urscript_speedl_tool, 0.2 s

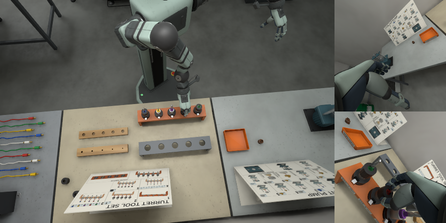R 93 940 358, 0 100 0, 18 0 -98, 27, tips 12 20 104, 20 59 105, 5 59 105, -9 36 47. L 488 732 664, 0 100 0, -60 0 80, 81, tips 13 10 103, 18 -89 104, 3 -89 105, -11 -90 102. Base. Camera 1087, 0 94 34, 100 0 0

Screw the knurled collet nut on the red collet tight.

speedl(in_tool([0.004, 0.003, -0.001, 0.00, 0.00, 1.91]), a=5) # right
rq_move(216) # right
set_thumb([0.000, 0.000, 0.000]) # right
set_index([0.000, 0.000, 0.000]) # right
set_middle([0.000, 0.000, 0.000]) # right
set_ring([0.000, 0.000, 0.000]) # right
speedl(in_tool([-0.002, 0.001, 0.000, 0.00, 0.00, 0.00]), a=5) # left
rq_move(0) # left
set_thumb([0.000, 0.000, 0.000]) # left
set_index([0.000, 0.000, 0.000]) # left
set_middle([0.000, 0.000, 0.000]) # left
set_ring([0.000, 0.000, 0.000]) # left
set_base([0.000, 0.000, 0.00])
